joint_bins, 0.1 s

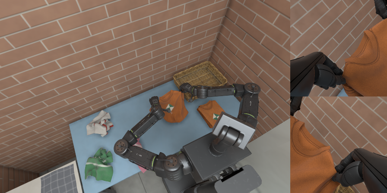R joints 77 57 -84 126 32 -59 66, 534 -135 265, 32 10 -94, 90 28 33, 0, tips 12 33 104, 18 42 106, 3 41 105, -11 38 102, -24 40 92. L joints 65 44 -71 124 26 -71 63, 533 78 265, 33 -10 -94, -90 27 -34, 0, tips 13 -34 106, 18 -44 106, 4 -36 103, -11 -38 102, -24 -40 92. Torso joints 779. Base. Camera -13 329 1328, 50 -16 -85, -41 -91 -7

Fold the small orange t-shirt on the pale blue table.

131 126 130 127 124 128 131 0 128 128 128 128 128 128 128 128 128 128 128 128 128 128 128 132 130 131 128 129 129 127 0 128 128 128 128 128 128 128 128 128 128 128 128 128 128 128 128 128 128 128
